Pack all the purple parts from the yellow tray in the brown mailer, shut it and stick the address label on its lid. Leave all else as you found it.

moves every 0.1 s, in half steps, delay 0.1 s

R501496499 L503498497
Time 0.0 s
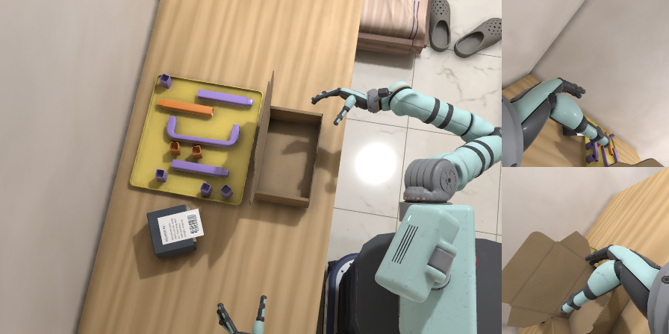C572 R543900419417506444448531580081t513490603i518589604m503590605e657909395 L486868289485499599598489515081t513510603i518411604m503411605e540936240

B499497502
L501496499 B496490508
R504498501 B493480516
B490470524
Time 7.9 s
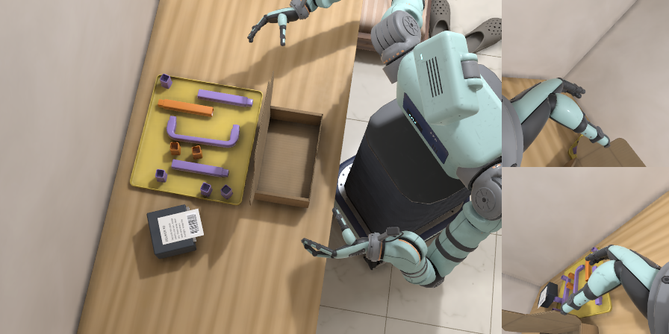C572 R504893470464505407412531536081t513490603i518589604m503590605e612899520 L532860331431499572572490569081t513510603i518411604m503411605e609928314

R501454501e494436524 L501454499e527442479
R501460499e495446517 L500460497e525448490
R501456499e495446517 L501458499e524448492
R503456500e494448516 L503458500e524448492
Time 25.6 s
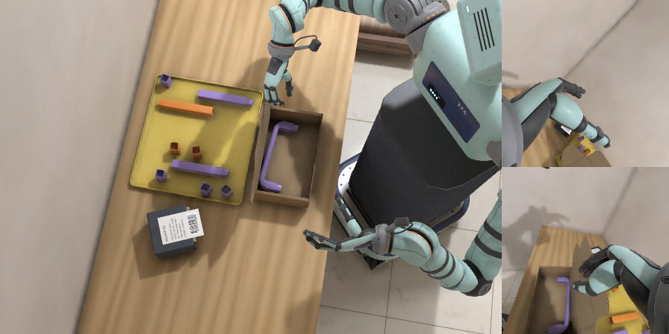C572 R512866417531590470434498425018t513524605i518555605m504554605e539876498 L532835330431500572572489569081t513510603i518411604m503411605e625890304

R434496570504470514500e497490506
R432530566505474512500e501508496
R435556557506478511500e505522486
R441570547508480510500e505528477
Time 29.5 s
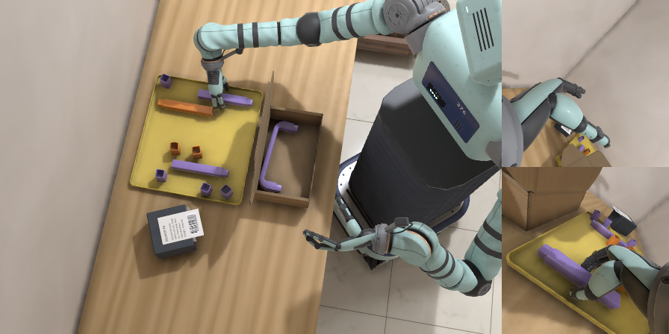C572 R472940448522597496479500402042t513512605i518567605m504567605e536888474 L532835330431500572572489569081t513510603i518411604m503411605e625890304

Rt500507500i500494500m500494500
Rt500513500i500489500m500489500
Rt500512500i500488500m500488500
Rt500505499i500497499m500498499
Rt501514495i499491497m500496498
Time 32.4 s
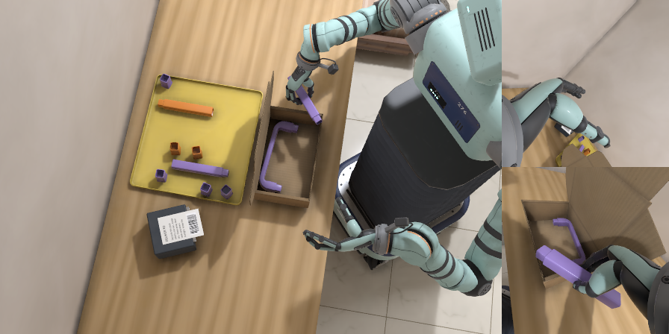C572 R530917433532592477410522462019t513525604i518556605m504557605e587907492 L532836330431500572572488569081t513510603i518411604m503411605e625890304

R483488406504534501500e457522407
R489496414506536500500
R495500425507536501500e475510423
R503504438507534501500e476502446
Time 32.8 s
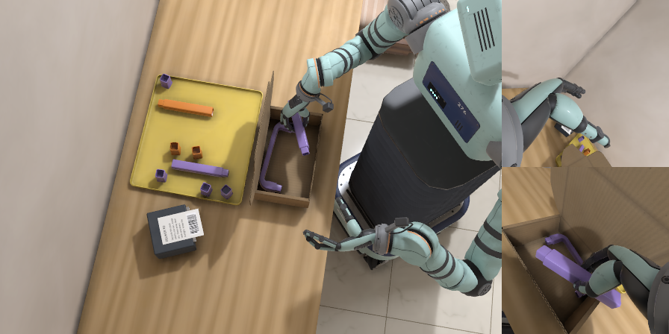C572 R525915412525593474403523488019t513525604i518556605m504557605e578912472 L532835330431500572572489569081t513510603i518411604m503411605e625890304

R510508447506534500500e485500454
R512508460506530500500e494500459
R510506474504522498500e498500469
R508504485503512500500t503521493e496500483
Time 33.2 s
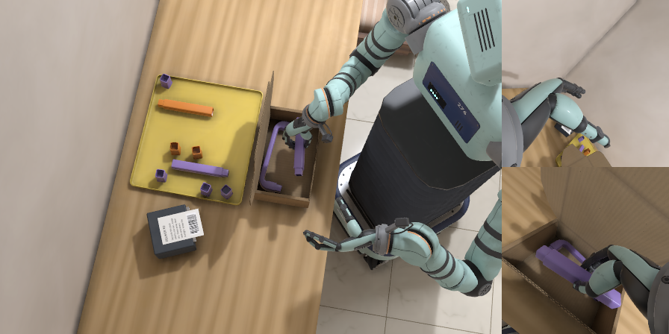C572 R526917399518595474404523514019t513525604i518556605m504557605e575912460 L532835330431500572572489569081t513510603i518411604m503411605e625890304

R505500494500506500500e491500498
R501498499500502500500e490498502
hold
hold
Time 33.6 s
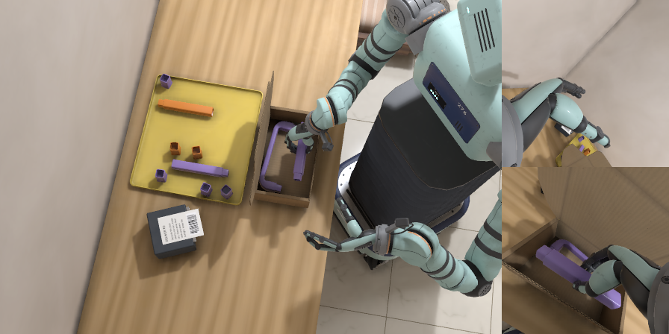C572 R527918397517595474405522521020t513524604i518556605m504557605e573912458 L532835330431499572572489569081t513510603i518411604m503411605e625890304

hold
hold
R500498503
hold
R502498504
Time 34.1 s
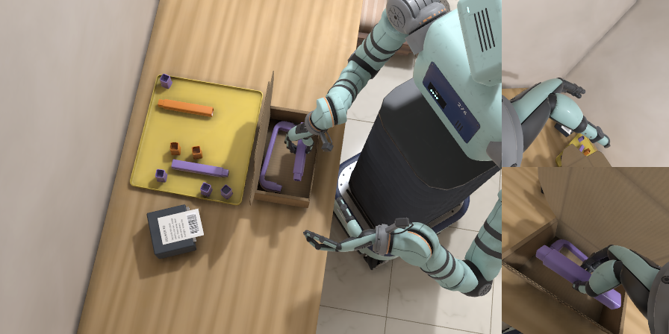C572 R527918397517595474405523520020t513524604i518556605m504557605e573912458 L532835330431499572572489569081t513510603i518411604m503411605e625890304

hold
hold
hold
R499520501
R497544500500498500500
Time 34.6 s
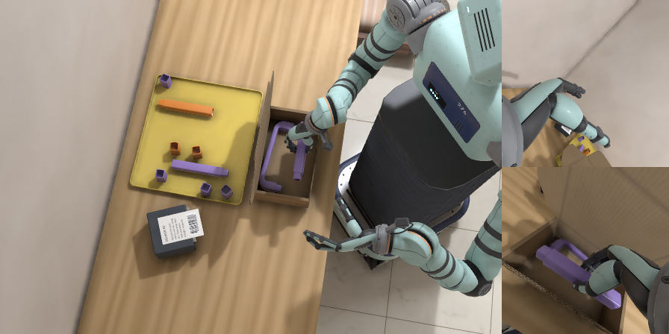C572 R527918397517595474405523520020t513524604i518556605m504557605e573912459 L532835330431499572572489569081t513510603i518411604m503411605e625890304

R497556500
R499562501499498499500e478488548
R500556503e482490541
R502546504e490494529
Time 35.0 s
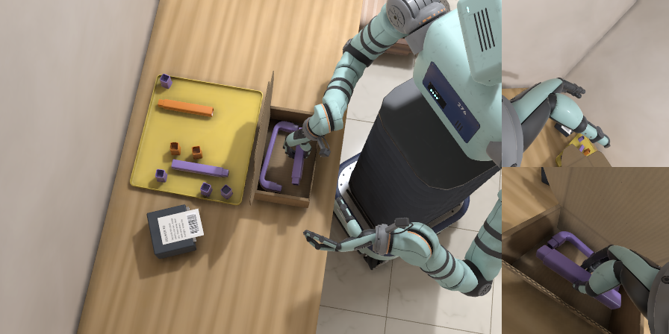C572 R526931397518595474405523519020t513524604i518556605m504557605e569910468 L532835330431500572572489569081t513510603i518411604m503411605e625890304

R503536503499500501500
R501524501
R501512501
hold
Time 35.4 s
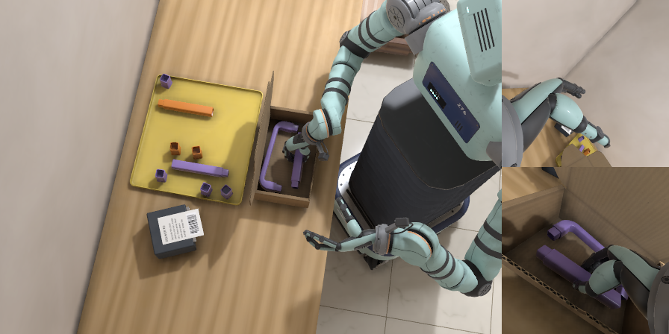C572 R526939397517595474404522519020t513524604i518556605m504557605e568909473 L532835330431499572572489569081t513510603i518411604m503411605e625890304

hold
Rt502516495i499489497m500495499
Rt501506499i500496499m500498500
Rt500499500i500501500m500501500
Rt500499500m500501500
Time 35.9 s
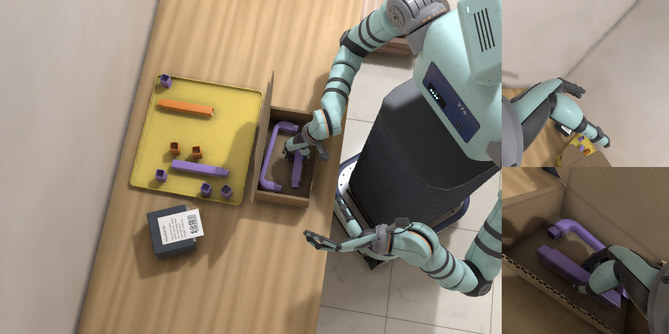C572 R526940397517595474404522519021t513523605i518556605m504557605e568909473 L532835330431499572572489569081t513510603i518411604m503411605e625890304

Rt500499500i500502500m500502500
Rt500499500i500503500m500503500
Rt500497500i500504500m500504500
Rm500502500
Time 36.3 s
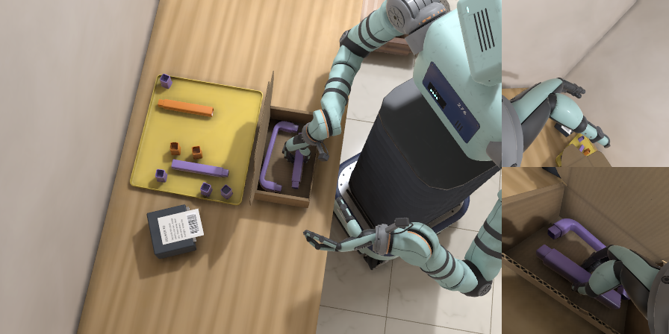C572 R526940397517595474404522519025t513521605i519558605m504559605e568909473 L532835330431499572572489569081t513510603i518411604m503411605e625890304

Ri500501500m500500499
Rt500497500m500499500
R500492500m500500501
R500472500t500499500
